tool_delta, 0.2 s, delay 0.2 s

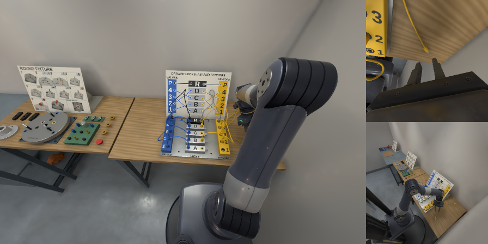R 355 550 372, 33 85 -40, 78 0 63, 30. Base. Camera 662, 0 78 63, 100 0 0

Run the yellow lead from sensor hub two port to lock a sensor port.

R509493533489476486500 B500500500
